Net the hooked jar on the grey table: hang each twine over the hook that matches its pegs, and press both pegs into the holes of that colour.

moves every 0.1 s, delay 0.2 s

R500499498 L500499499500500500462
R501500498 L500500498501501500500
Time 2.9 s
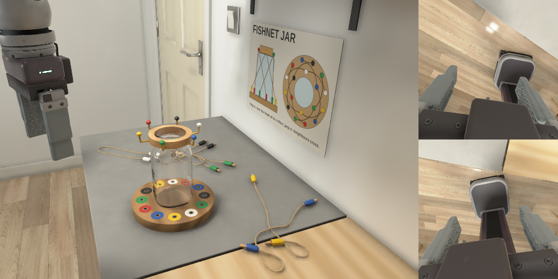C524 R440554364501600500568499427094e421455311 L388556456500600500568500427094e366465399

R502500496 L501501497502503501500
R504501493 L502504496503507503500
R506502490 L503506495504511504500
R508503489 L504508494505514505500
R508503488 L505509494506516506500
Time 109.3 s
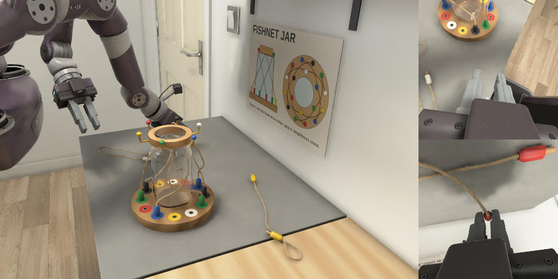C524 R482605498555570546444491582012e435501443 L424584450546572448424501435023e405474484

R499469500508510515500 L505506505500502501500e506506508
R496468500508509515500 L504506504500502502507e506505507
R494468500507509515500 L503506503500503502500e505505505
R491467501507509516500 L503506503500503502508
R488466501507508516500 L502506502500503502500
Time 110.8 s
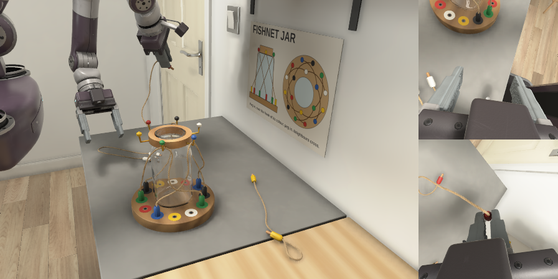C524 R465545499513580558524441577012e425461416 L429593456533574442416496446076e412481491

R495450487506509515500 L498501500
R498452479505510515500 L499502500500499499500
R500455471504510516500 L500503501499499499500
R499464462501509516500 L501504501
R497474455499509516500 L502505500499501499500
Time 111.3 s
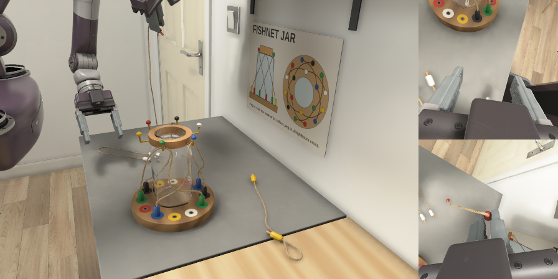C524 R463522492504577564551443565012e420452402 L429594456534574441416496446076e413483493

R493485450497509517500 L504506499499502499500
R489493447496508517500 L505507499499503499500
R486499446495507517500 L506507499500504499500
R483503448495506518500 L507507499500504499500
R480507450496506518500 L509508499500504498500
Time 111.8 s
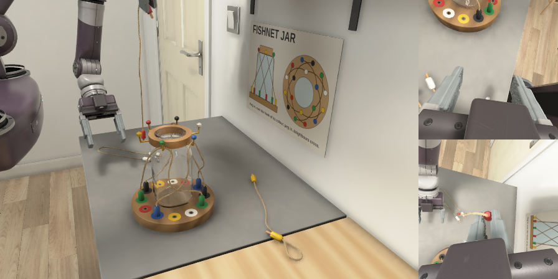C524 R460512466491577563575464555012e412447387 L431598456533572438414496449076e416488495

R479508453496507517500 L509508498500504498500
R480507460497506516500 L508507498500504498500
R482506467498505514500 L507506499500504498500
R486505476498504510500 L506504500
R490503484498503507500 L504502500501501499500
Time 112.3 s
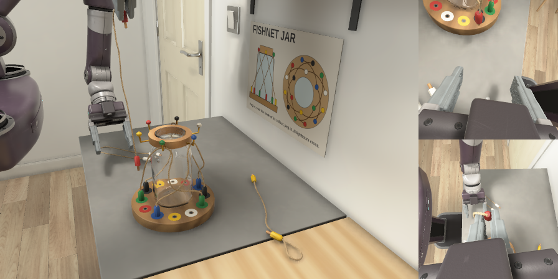C524 R449516441474575561589494545012e406446380 L436602456530570435410499457076e420493494

R494501491499502504500 L502501500501501499500
hold
hold
R499500500
hold
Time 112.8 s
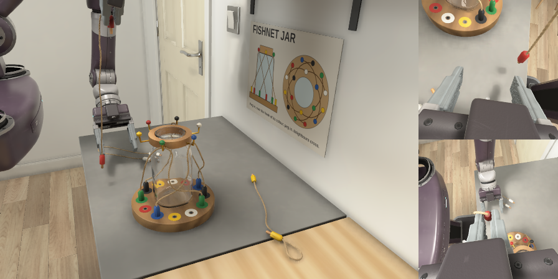C524 R447517436471574561591500542012e404446379 L438603456529571436409500458076e421493494

hold
L499499500
R498500500
hold
hold
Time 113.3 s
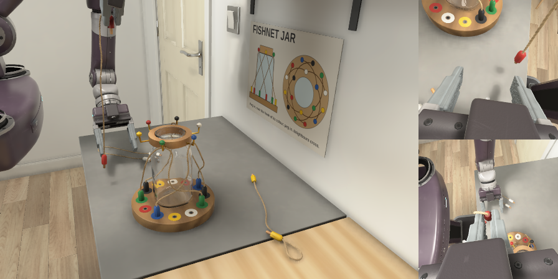C524 R447517437471574561591500542012e404446379 L438603456529571436409500458076e421493494

hold
R499499499
hold
hold
hold
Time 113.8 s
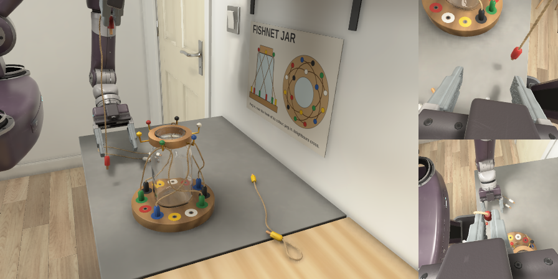C524 R447517437471574561591500542012e404446379 L438603456529571436409500458076e421493494

hold
hold
hold
hold
hold
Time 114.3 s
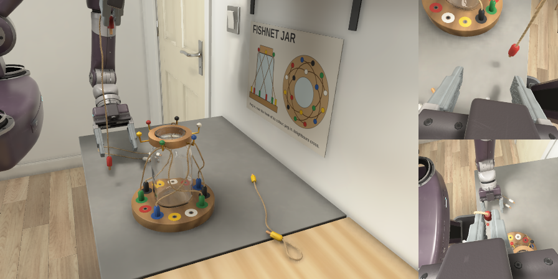C524 R447517437471574561591500542012e404446379 L438603456529571436409500458076e421493494

hold
hold
hold
hold
hold
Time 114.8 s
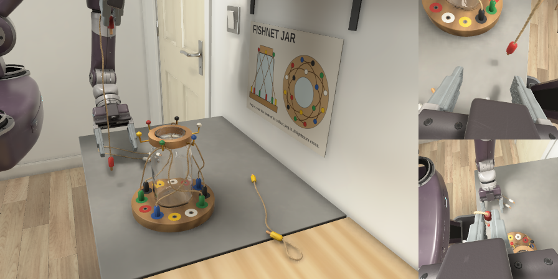C524 R447517437471574561591500542012e404446379 L438603456529571436409500458076e421493494

hold
hold
hold
hold
hold
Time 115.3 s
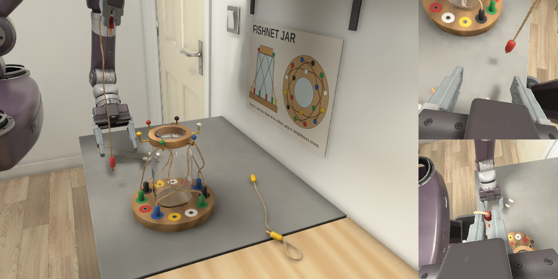C524 R447517437471574561591500542012e404446379 L438603456529571436409500458076e421493494

hold
hold
hold
hold
hold
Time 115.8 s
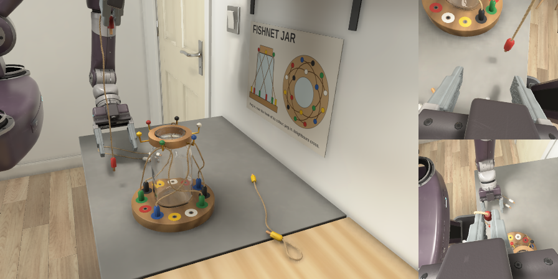C524 R447517437471574561591500542012e404446379 L438603456529571436409500458076e421493494

hold
hold
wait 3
L499498494500501500468
L498497487
L497495478500502500500
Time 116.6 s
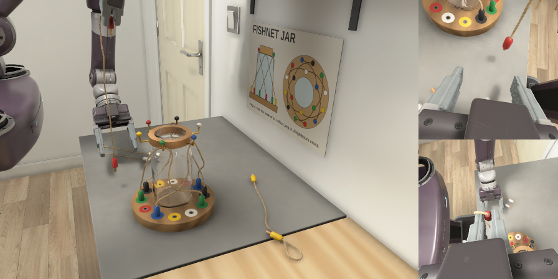C524 R447517437471574561591500542012e404446379 L438603455529571435409500459076e421493493

L497493471500503500500
L500495467500504500500
L505497469500504499500
L506498476499503499500
L504498484
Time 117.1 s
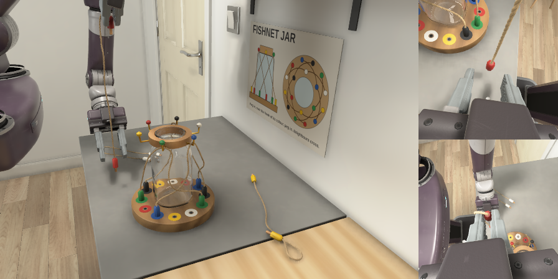C524 R447517436471574561591500542012e404446379 L438601440525571435407500464044e424491479

L502499493
L500499498
hold
hold
L502500499
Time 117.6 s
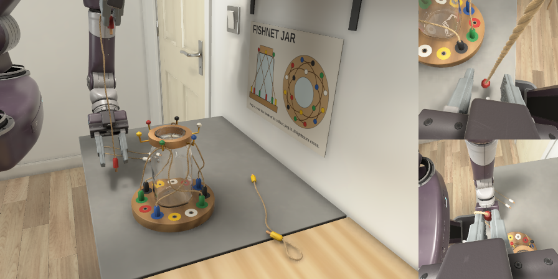C524 R447517437471574561591500542012e404446379 L440601436525570433406500465044e425491475

L504500498
L502500498
hold
L499499500
L499499500500500500460
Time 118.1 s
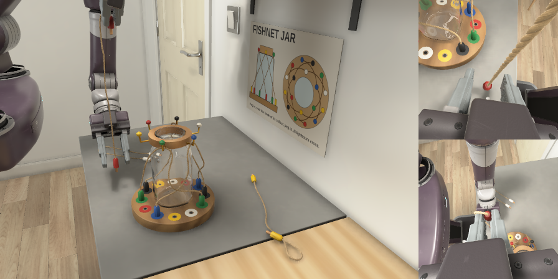C524 R447517436471574561591500542012e404446379 L441601435525570433406500465044e426491475

L499499500500500500460
L499499500500500500468
hold
hold
hold
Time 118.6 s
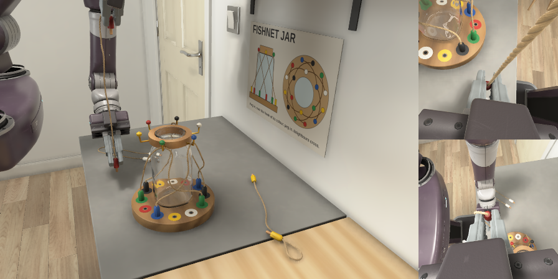C524 R447517437471574561591500542012e404446379 L441601436525570433406500465012e425491475

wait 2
R498499494 L504499503
R496498486 L511498508
R494500474 L520496516
R493504464 L529494524
R492512457 L535490529
R492519454499499500500 L538487532501500500500
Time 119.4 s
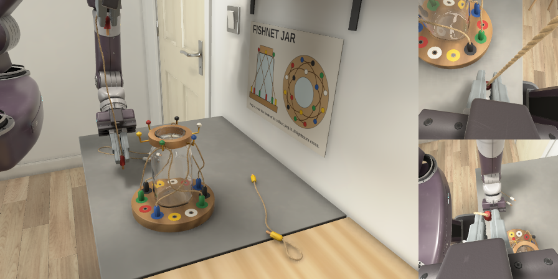C524 R445517426472574562591500542012e400446377 L449600442525570433406500465012e426490480

R491527456 L537482534
R490534460498499500500 L535477533
R488539466498501500500 L534473529500502499500
R488541471498504500500 L535471524500504499500
R493541476498508500500 L539473513500505500500
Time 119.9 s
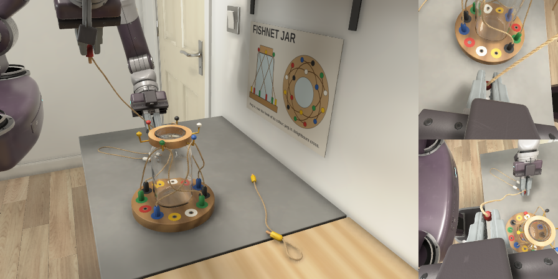C524 R441530406471573562591500542012e405446377 L467591458524571434406500466012e426486488

R500539479498510499500 L543478501500506500500
R506534482498510499500e522511487 L542484492500505499500e510507496
R509528485498509500500 L538489489500504499500
R508519490498507500500 L527494489500503499500
R505512494 L516496492
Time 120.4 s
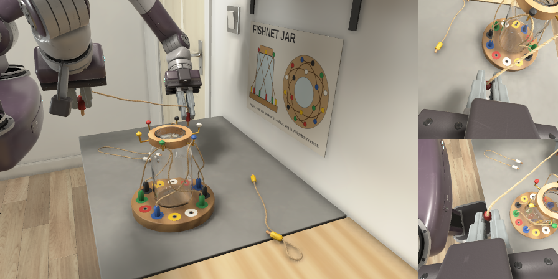C524 R442552394482573565596500526012e418451370 L491579461516571432403500476012e432490486

R501506498499502499500 L506498496499500499500
R499501500
L499499500
hold
hold
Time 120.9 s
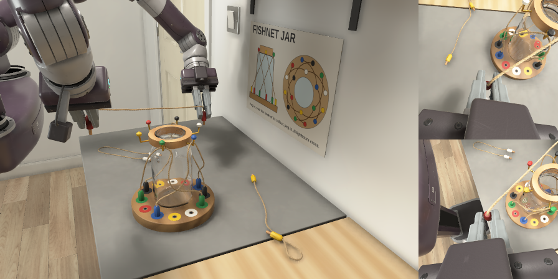C524 R443555392485575565597500522012e421452368 L495578459516571431403500477012e434493485

hold
hold
R499499501
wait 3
R498500500501498500500 L499501500500501500500
R498502500501495500500 L498503500
R498506500502490501500 L498507500500502500500
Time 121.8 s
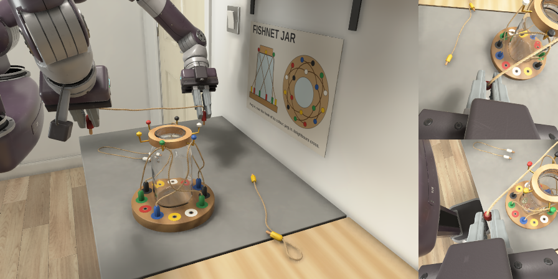C524 R443555393485574565597500523012e421452368 L495578459516571431403500478012e434494485

R497510499502487501500 L498511499501504500500
R496517498502487501500 L497515498501505500500
R496522498502488500500 L496516497500505500500
R495525497501492500500 L496515497500504500500
R495527496500497500500 L496512498
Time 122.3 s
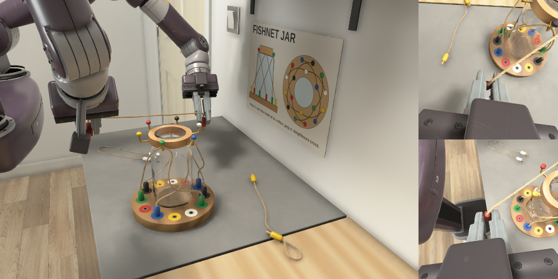C524 R442562392470571564591500542012e434458365 L494584458511571431401500484012e437499485

R495528497500499500500 L496510498500502499500
R496528497 L496508498
R498529499 L496507498500502500500
R499530502498502499500 L496505499
R500533505498504499500e516527497 L496504499500502500500e502502500
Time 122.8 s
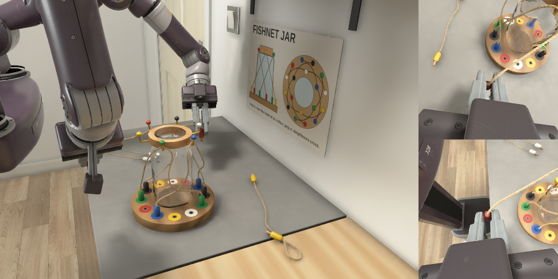C524 R441577390466570563588500547012e447470359 L493590457509571430401500488012e438503485

R502535508498507499500 L495505498500502500500
R507533510497512498500 L493509493500503500500
R512528511497517498500 L491513488500505500500
R515519510498519498500 L491513483500506500500
R516512510498519499500 L492513480500506500500
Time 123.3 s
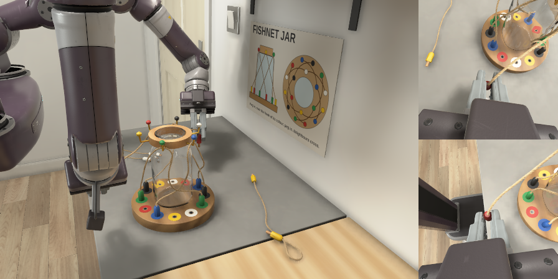C524 R443595395476572565594501534012e456486358 L491595454505571430400500493012e440506483

R516508510499520499500 L492511479500506500500
R517507511499520499500 L492509479500506500500
R518505511499520499500 L493507479500506500500
R518504511499519499500 L493505479499506500500
R517503510499518499500 L493503481499505499500
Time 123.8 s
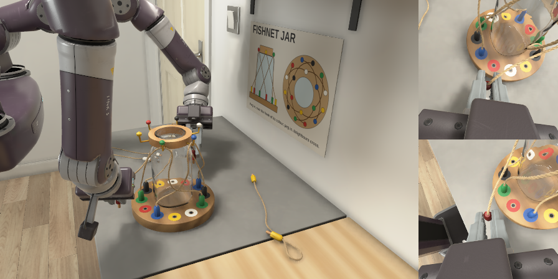C524 R452602401500574568600501500012e455491361 L487601443496572430400500505012e442510476

R516501509500516499500 L494502483500504499500
R512499507500512499500 L496500487500503500500
R508498505500508499500 L497499492
L498499497
hold
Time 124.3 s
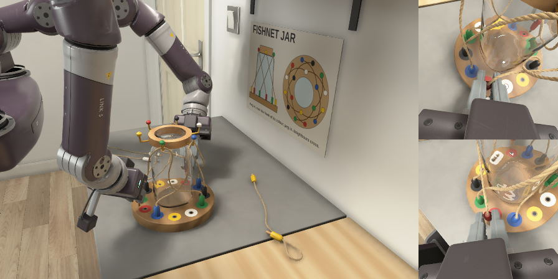C524 R460604405519574564596500472012e455492367 L485603434491571430401500513012e443511471

hold
hold
hold
hold
hold
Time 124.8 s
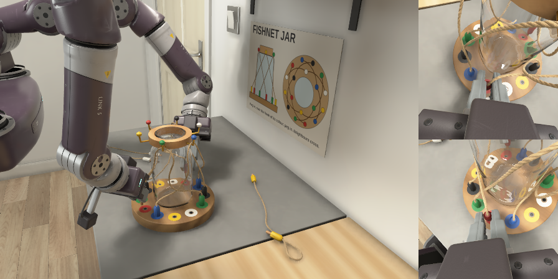C524 R461604406520574564596500471012e454492367 L485603434491571430401500513012e443511471

L498499501
Le498505500
Le498505501
hold
R500500501499501499500 L498500500500500499500
R502502501498501496500 L497502499501500498500
R503503501498500496500 L497503498
R501504500 L497503498501500498500
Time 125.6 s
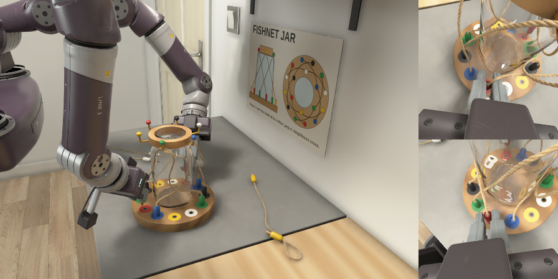C524 R461604406521574563595499470012e454492368 L485604434492571430401501513012e443511471

R499505500500500499500 L497503499
R499504500 L498503500
R499504501 L499504500
R499504501 L499505501
R499503500 L499505501
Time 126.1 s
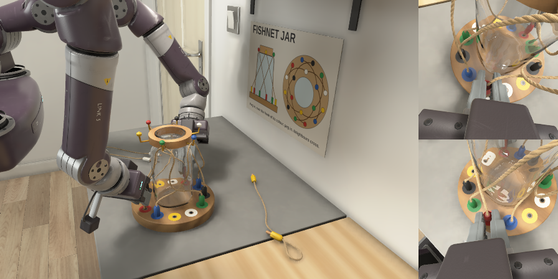C524 R462607406523574563595495470012e455495368 L484606433493572431401502513012e443512470

L499504501
L499503500
hold
hold
hold
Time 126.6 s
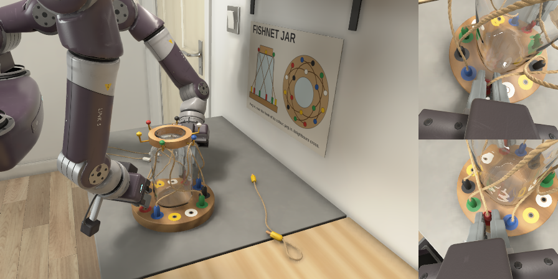C524 R462608406523574563595495470012e455496368 L484608433493572431401503513012e443514470

R499502500 L499502500
R499504500 L499504500
R499505500 L499505500
R499505500 L499505500
R499506500 L499507500
R499507500 L499507500501500500500
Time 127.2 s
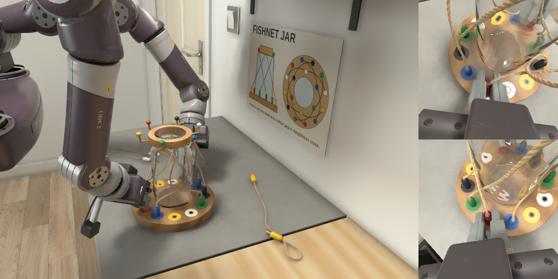C524 R462609406524574563595495470012e456498368 L484609433493572431401503513012e443515470

L499507500
R499503500
hold
hold
R499501500 L499502501
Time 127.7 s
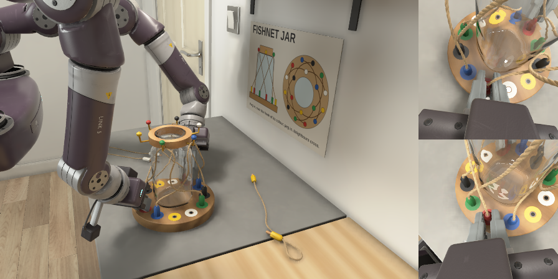C524 R462610406524573564595495470012e456499367 L484610433493572431401503513012e443516470

R499500500499500501511 L499500501500500500511
hold
R499499501499500500500 L499499500
hold
R498498499 L498498501
R497497496 L499497505
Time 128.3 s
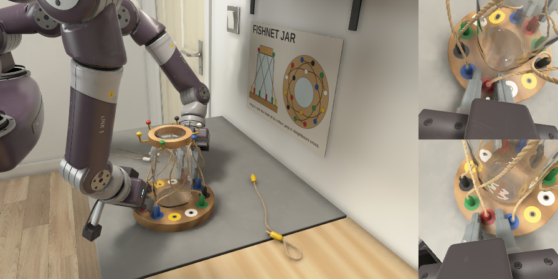C524 R462610406523574563595495471023e456498368 L484611433493572431401502513023e443516470

R496494491 L500494510
R493488484 L501487518
R490481478 L501481524
R489477476 L502476526
R490477478 L501476525
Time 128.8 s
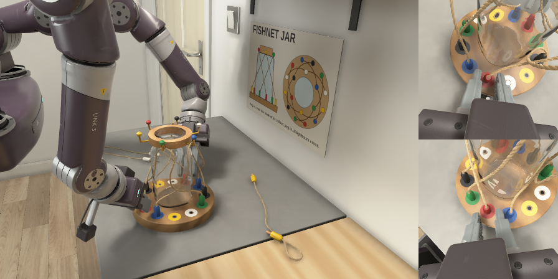C524 R460605399524574563595495470023e452493360 L485605440493572431401503513023e442512475

R493482484 L501481518
R496488491 L500489511
R498495496 L500495505
R498498499
hold
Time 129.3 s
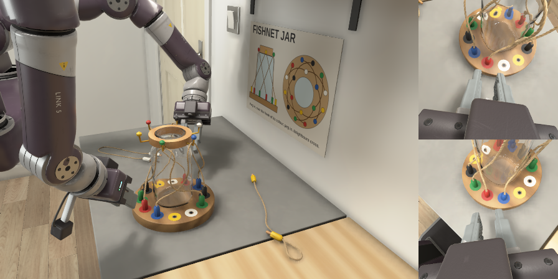C524 R457597391524574563595495470023e447485353 L485598448493572431401503513023e441507479

hold
R503499500499499498533
R508499498499497496500
R514498497498494493500 L499499501
R519498496496491490500
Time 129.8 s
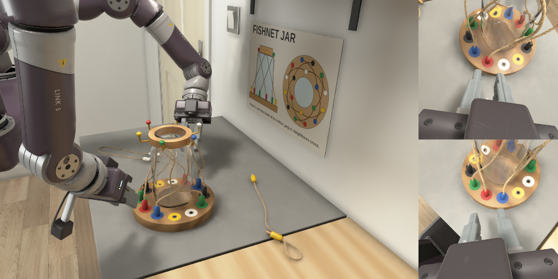C524 R458597391524574563596492473056e447485353 L485597448493572431401503513023e441507479

R524497495495489487500
R526497496495488486500
R526497498496487486500
R526498499496487487500
R525498500496488487500
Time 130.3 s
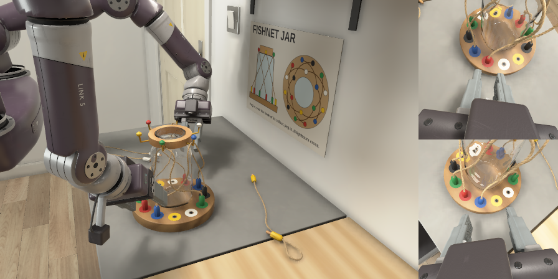C524 R473596389528573563594467497056e449485355 L485597448493572431401503513023e441507480

R524498502496488486500
R524498504496487486500
R523498505496487486500
R523499507496487486500
R522499508496487486500
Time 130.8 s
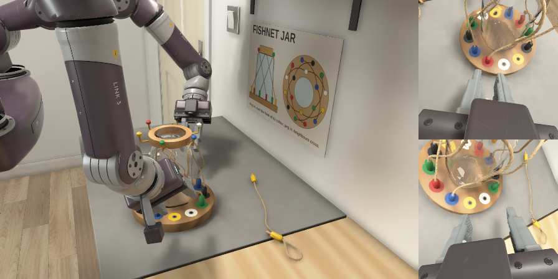C524 R485596390530570565583447520056e453488358 L486597448493572431401503513023e441507479

R521499509496487486500
R520499510496487487500
R519499511497487487500
R518500513497487486500
R518500513497487486500
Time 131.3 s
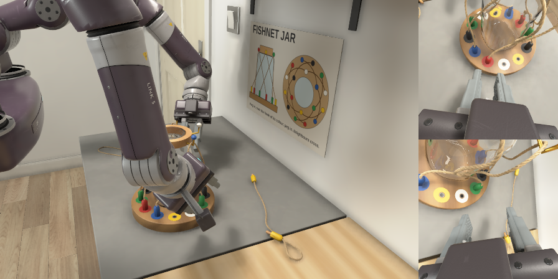C524 R497596395530567568559431542056e457492362 L486597448493572431401503513023e441507479

R517500514496487487500
R516499514496487487500
R515499515497487486500
R515500515497487486500
R514500515497487486500
